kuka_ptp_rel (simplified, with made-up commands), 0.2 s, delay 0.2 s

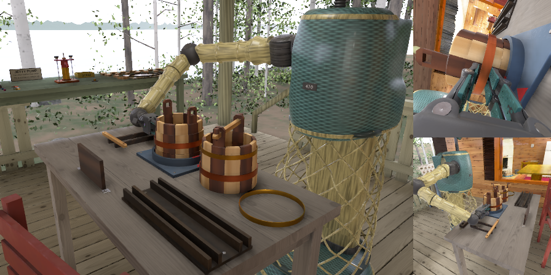R joints 77 79 70 97 5 -69 -34, 605 -392 864, 7 100 -2, 1 -2 -100, 25. Torso joints 622. Base. Camera 1326 687 1271, -63 -71 -32, -75 66 1

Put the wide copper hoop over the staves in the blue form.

PTP_REL {A1 0.24, A2 0.32, A3 -0.10, A4 -0.57, A5 -0.13, A6 -0.87, A7 0.23}
